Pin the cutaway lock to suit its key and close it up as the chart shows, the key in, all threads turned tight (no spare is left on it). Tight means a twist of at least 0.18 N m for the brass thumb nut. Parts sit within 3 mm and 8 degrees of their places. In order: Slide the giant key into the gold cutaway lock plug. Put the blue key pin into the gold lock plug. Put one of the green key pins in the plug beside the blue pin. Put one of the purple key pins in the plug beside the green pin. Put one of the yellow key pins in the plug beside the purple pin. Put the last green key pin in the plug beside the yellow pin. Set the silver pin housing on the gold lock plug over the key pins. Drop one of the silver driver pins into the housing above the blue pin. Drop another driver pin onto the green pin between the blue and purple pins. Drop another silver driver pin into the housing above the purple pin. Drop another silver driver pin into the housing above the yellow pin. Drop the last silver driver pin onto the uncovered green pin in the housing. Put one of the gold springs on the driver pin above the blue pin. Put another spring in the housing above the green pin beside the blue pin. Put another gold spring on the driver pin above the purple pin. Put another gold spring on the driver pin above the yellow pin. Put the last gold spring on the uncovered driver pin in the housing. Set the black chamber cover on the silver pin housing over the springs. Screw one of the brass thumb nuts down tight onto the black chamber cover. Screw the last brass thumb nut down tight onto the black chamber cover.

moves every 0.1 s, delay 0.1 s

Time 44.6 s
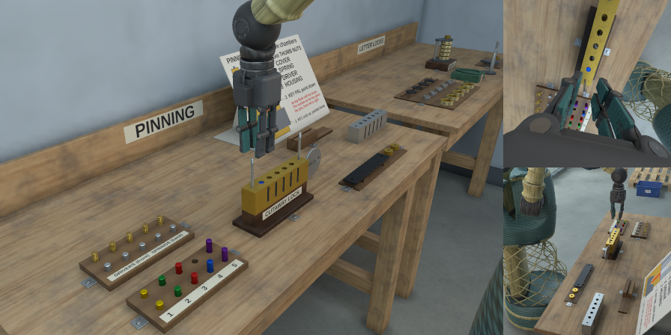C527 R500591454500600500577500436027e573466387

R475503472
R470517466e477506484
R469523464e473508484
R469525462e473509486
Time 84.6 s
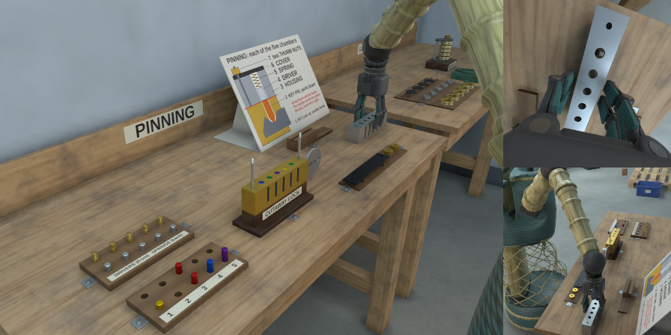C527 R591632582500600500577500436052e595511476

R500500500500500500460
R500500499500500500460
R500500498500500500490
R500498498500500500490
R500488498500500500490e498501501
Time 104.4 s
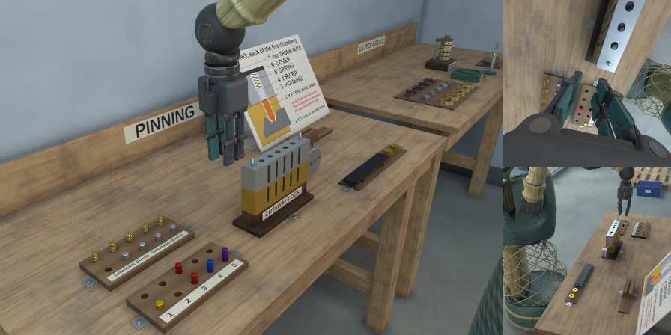C527 R482595445501600500577500436027e566469393

R456524476e459516493
R457525477
R457525476
R457524476
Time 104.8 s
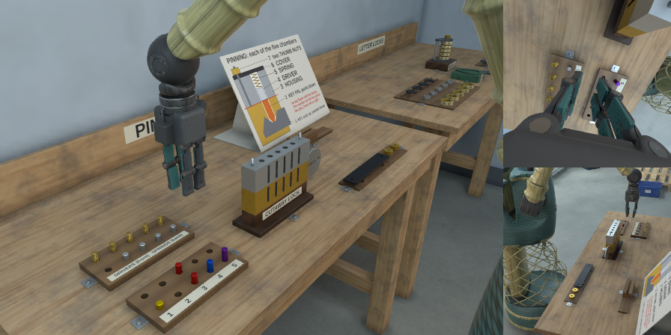C527 R463605435501600500577500436027e548476389

R457525476
R457525477
R460526479e465524491
R467527482
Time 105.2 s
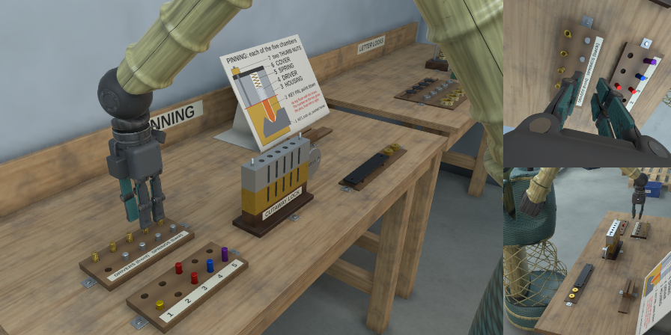C527 R444616424501600500577499436027e532486386

R478525488
R490520496
R498513499
R500505499
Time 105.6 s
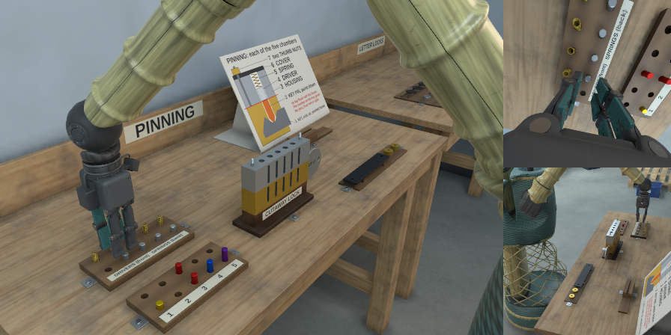C527 R434627418501600500577500436027e521494384

hold
hold
R501500501
hold
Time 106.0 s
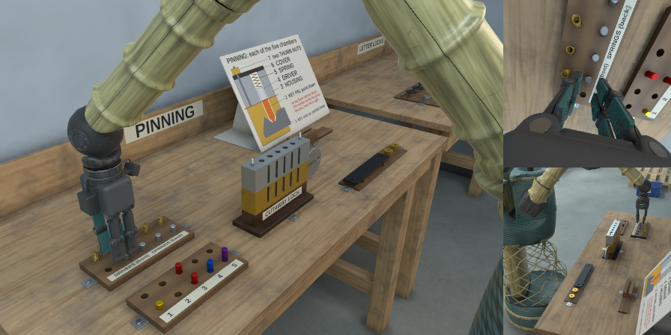C527 R434628418500600500577500436027e520494385

hold
R501500501
hold
hold
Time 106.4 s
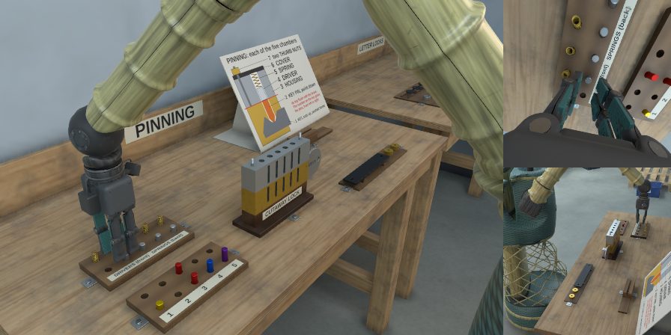C527 R434628419500600500577500436027e521494385

hold
R500504498500500500497
R499509498
R499511498
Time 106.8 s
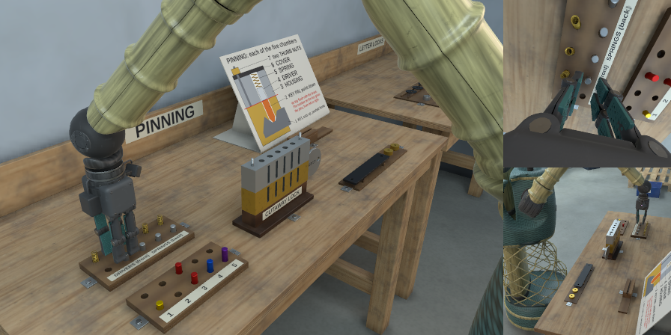C527 R434629418500600500577500436024e520494385

R499510499
R500507499
R500504500
R500502500
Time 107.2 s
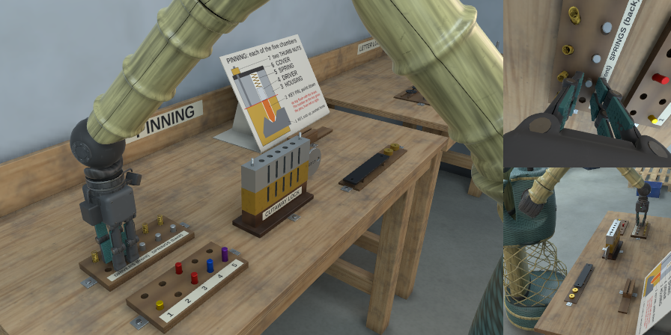C527 R434633418500600500577500436024e518496386

hold
R500499499500501500484
hold
R500500500500500500500
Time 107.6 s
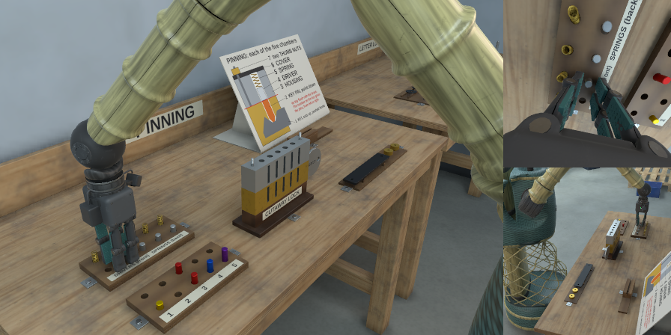C527 R434634418500600500576500436024e518497386

hold
hold
hold
R500497499
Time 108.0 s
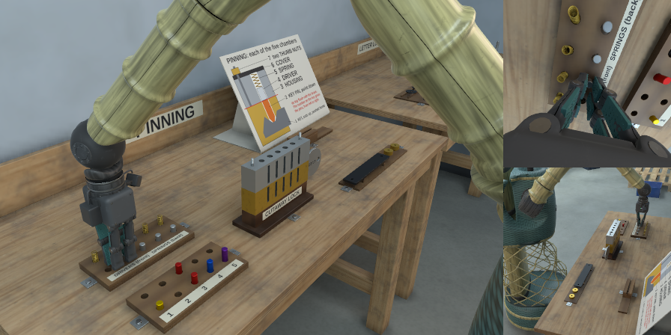C527 R434634418500600500577500436011e518497386

R500488500
R501477500500500500497e510490494
R503463501500500500504e517485492
R507454503e523480493
